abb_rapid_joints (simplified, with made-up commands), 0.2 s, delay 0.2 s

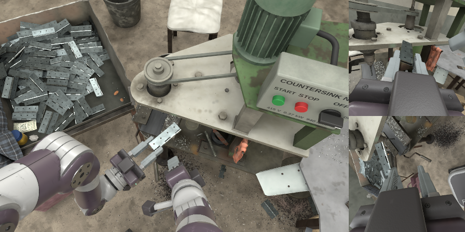R joints -25 31 35 98 -34 -23 83, 470 50 957, 41 42 -81, -27 -79 -55, 46. L joints 3 60 60 76 -18 -105 -6, 495 150 920, 97 -23 0, -23 -97 -2, 30. Torso joints 799. Camera 334 -25 1665, 33 22 -92, 56 -83 0
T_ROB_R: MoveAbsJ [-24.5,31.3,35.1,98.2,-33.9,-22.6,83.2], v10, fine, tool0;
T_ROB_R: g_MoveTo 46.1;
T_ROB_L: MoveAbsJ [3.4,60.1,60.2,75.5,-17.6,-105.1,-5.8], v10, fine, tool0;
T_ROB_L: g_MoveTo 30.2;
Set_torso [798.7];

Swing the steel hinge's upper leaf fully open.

T_ROB_R: MoveAbsJ [-25.8,55.4,4.6,93.7,-89.5,-23.7,139.3], v800, fine, tool0;
T_ROB_L: MoveAbsJ [10.8,60.4,62.9,75.8,-30.3,-106.8,-14.0], v150, fine, tool0;
T_ROB_L: g_MoveTo 0.0;
